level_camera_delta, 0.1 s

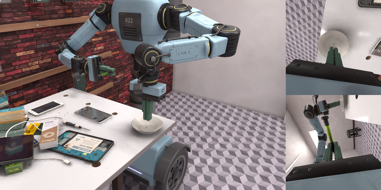R -137 308 980, 84 -1 -54, 1 100 0, 8. L 15 377 699, 0 100 0, -84 0 55, 2. Camera 427, 0 39 92, 100 0 0

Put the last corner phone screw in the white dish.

R500500500500500500492 L505513506500500500503
